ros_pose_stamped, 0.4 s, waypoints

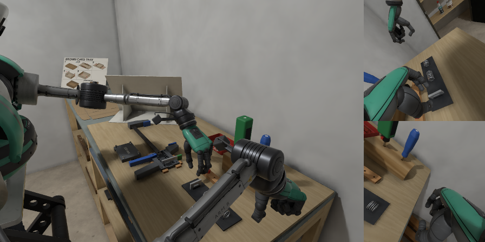R 547 -437 123, -1 1 -100, 100 0 -1, 18, tips 16 24 106, 17 70 107, 7 43 74, -10 40 66, -21 39 60. L 536 -171 88, 0 -1 -100, -11 99 -1, 30, tips 15 -25 124, 23 -69 125, 6 -69 125, -10 -40 66, -22 -39 59. Base. Camera 190 -629 508, 49 77 -40, 84 -53 0
right_pose: {position: {x: 0.5475, y: -0.4369, z: 0.1226}, orientation: {x: -0.707, y: -0.707, z: 0.000, w: 0.005}}
right_gripper: {position: 0.0179}
right_thumb: {thumb_x: 0.0164, thumb_y: 0.0239, thumb_z: 0.1065}
right_index: {index_x: 0.0171, index_y: 0.0703, index_z: 0.1072}
right_middle: {middle_x: 0.0065, middle_y: 0.0432, middle_z: 0.0745}
right_ring: {ring_x: -0.0102, ring_y: 0.0399, ring_z: 0.0663}
right_little: {little_x: -0.0212, little_y: 0.0390, little_z: 0.0599}
left_pose: {position: {x: 0.5357, y: -0.1706, z: 0.0881}, orientation: {x: 0.057, y: -0.998, z: 0.007, w: 0.001}}
left_gripper: {position: 0.0295}
left_thumb: {thumb_x: 0.0152, thumb_y: -0.0247, thumb_z: 0.1244}
left_index: {index_x: 0.0233, index_y: -0.0693, index_z: 0.1255}
left_middle: {middle_x: 0.0061, middle_y: -0.0692, middle_z: 0.1251}
left_ring: {ring_x: -0.0098, ring_y: -0.0401, ring_z: 0.0658}
left_little: {little_x: -0.0216, little_y: -0.0393, little_z: 0.0594}
base: {forward: 0.0000, left: 0.0000, turn_left: 0.000}

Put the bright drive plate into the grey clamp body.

right_pose: {position: {x: 0.5475, y: -0.4370, z: 0.1229}, orientation: {x: -0.707, y: -0.707, z: 0.000, w: 0.005}}
right_gripper: {position: 0.0178}
right_thumb: {thumb_x: 0.0165, thumb_y: 0.0237, thumb_z: 0.1065}
right_index: {index_x: 0.0171, index_y: 0.0705, index_z: 0.1072}
right_middle: {middle_x: 0.0066, middle_y: 0.0432, middle_z: 0.0749}
right_ring: {ring_x: -0.0105, ring_y: 0.0400, ring_z: 0.0658}
right_little: {little_x: -0.0209, little_y: 0.0389, little_z: 0.0603}
left_pose: {position: {x: 0.5289, y: -0.1813, z: 0.0736}, orientation: {x: 0.003, y: -1.000, z: 0.003, w: 0.003}}
left_gripper: {position: 0.0299}
left_thumb: {thumb_x: 0.0155, thumb_y: -0.0244, thumb_z: 0.1240}
left_index: {index_x: 0.0232, index_y: -0.0695, index_z: 0.1255}
left_middle: {middle_x: 0.0061, middle_y: -0.0694, middle_z: 0.1252}
left_ring: {ring_x: -0.0099, ring_y: -0.0401, ring_z: 0.0659}
left_little: {little_x: -0.0212, little_y: -0.0388, little_z: 0.0588}
base: {forward: -0.0001, left: 0.0001, turn_left: 0.000}
